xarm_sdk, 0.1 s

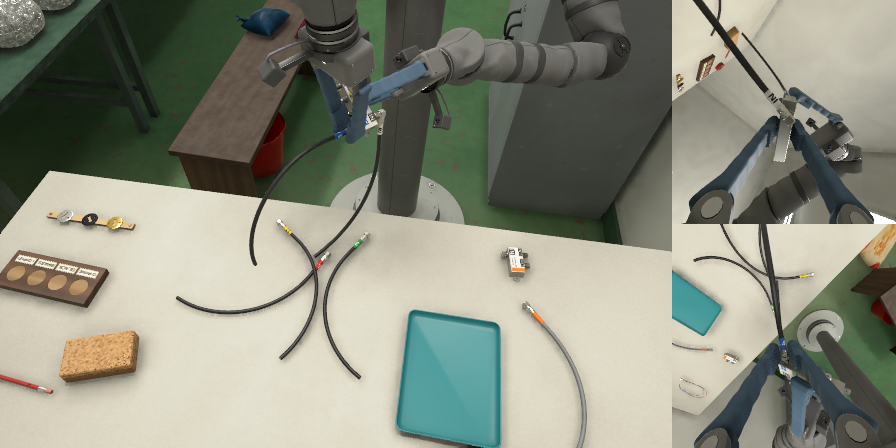R 663 -76 266, -11 8 -99, -65 -76 1, 12. L 612 -69 277, 75 -65 13, 34 55 77, 16. Camera 1228 13 753, -61 -13 -78, -16 99 -4
right.set_servo_cartesian([663.0, -75.6, 265.5, 179.3, 7.9, -40.4])
right.set_gripper_position(84)
left.set_servo_cartesian([611.5, -69.2, 277.3, 80.1, 39.0, 42.8])
left.set_gripper_position(113)

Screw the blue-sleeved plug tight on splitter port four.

right.set_servo_cartesian([663.0, -75.7, 265.4, 179.4, 7.9, -40.4])
right.set_gripper_position(171)
left.set_servo_cartesian([611.5, -69.2, 277.7, 80.0, 38.9, 42.6])
left.set_gripper_position(2)
